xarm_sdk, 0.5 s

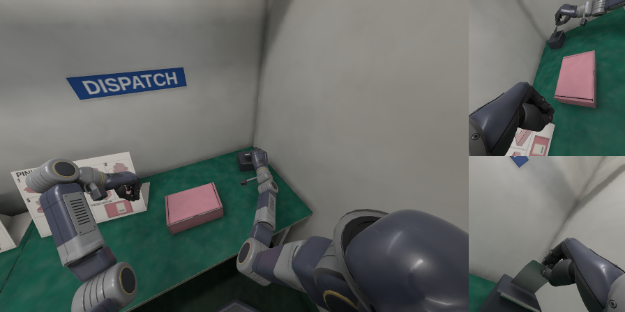R 672 -393 961, 85 -24 -46, 45 -12 89, 0, tips 15 43 123, 21 52 126, 4 53 124, -12 48 120, -28 51 109. L 568 161 1025, -2 3 -100, -60 80 3, 0, tips 14 -40 124, 22 -49 125, 4 -49 125, -12 -51 122, -27 -53 109. Base. Camera 112 -35 1515, 69 -31 -65, -41 -91 0
right.set_servo_cartesian([672.4, -393.5, 960.5, 117.6, 0.0, 74.4])
right.set_gripper_position(0)
right.move_thumb(15.4, 42.5, 123.2)
right.move_index(21.2, 52.4, 125.6)
right.move_middle(3.5, 53.4, 124.0)
right.move_ring(-11.7, 47.6, 120.0)
right.move_little(-27.9, 50.5, 109.2)
left.set_servo_cartesian([568.3, 160.6, 1024.9, 178.0, -0.2, -142.8])
left.set_gripper_position(0)
left.move_thumb(13.8, -39.7, 123.7)
left.move_index(21.6, -48.7, 125.0)
left.move_middle(4.1, -49.1, 124.9)
left.move_ring(-12.0, -50.9, 121.7)
left.move_little(-27.1, -52.9, 109.4)
base.move(0.0, 0.0, 0.0)

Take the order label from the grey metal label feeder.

right.set_servo_cartesian([671.9, -393.4, 1001.4, 115.0, 0.1, 74.4])
right.move_thumb(17.4, 58.6, 117.2)
right.move_index(19.9, 40.0, 120.5)
right.move_middle(4.0, 48.9, 121.9)
right.move_ring(-11.7, 48.6, 120.0)
left.set_servo_cartesian([568.1, 160.7, 1025.2, 178.0, -0.1, -142.8])
left.move_thumb(13.9, -43.3, 122.2)
left.move_index(21.9, -50.2, 125.2)
left.move_middle(3.9, -49.5, 124.1)
left.move_ring(-12.0, -51.6, 121.6)
left.move_little(-27.1, -53.6, 109.4)
